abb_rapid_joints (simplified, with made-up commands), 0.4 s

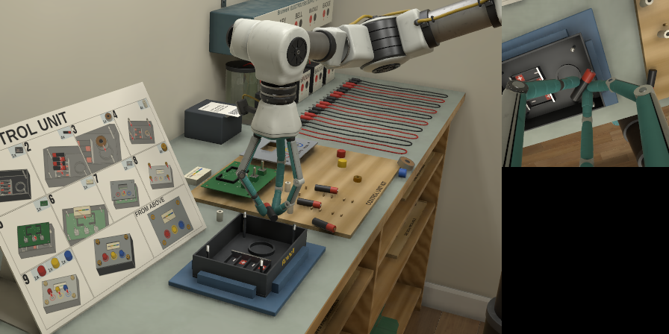R joints 63 5 -72 83 -120 102 30, 452 132 85, 0 -3 -100, -76 -65 2, 8, tips 0 -15 199, 4 7 198, -5 7 197. Torso joints 459. Base. Camera 45 1179 616, 37 -85 -37, -91 -41 5
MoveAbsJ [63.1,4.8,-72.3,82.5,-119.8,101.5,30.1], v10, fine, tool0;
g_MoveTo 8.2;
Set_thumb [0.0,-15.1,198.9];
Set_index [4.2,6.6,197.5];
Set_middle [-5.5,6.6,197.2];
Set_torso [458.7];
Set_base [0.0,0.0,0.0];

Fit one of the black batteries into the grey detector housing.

MoveAbsJ [64.9,-10.1,-75.0,69.6,-121.6,101.7,71.6], v300, fine, tool0;
g_MoveTo 0.0;
Set_thumb [0.0,-1.9,195.0];
Set_index [-3.3,-2.4,193.4];
Set_middle [2.3,-1.2,193.2];
Set_base [0.0,0.1,0.0];
